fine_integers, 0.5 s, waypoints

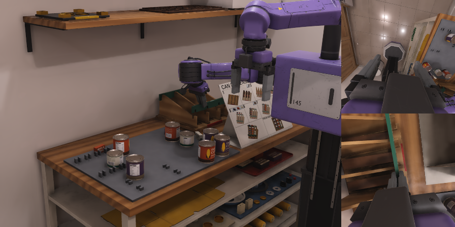R -32 -647 1004, -40 0 -92, -1 100 1, 8. L 489 -18 1289, 0 0 -100, 0 -100 0, 94. Base. Camera 1445 635 1599, -66 -68 -31, -72 70 1
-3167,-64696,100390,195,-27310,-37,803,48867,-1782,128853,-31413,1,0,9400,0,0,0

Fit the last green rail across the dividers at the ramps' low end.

-2856,-64833,99352,154,-27199,36,3,48908,-1693,128842,-31412,-2,11,9400,3,0,-3
